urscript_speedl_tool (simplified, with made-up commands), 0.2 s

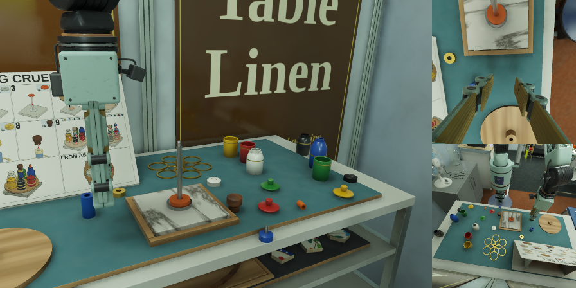R -197 273 557, 1 100 0, 31 0 -95, 48. Camera 381, 1 32 95, 100 -3 0

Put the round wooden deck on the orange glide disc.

speedl(in_tool([-0.228, 0.059, 0.019, 0.00, 0.00, 0.00]), a=5)
rq_move(185)
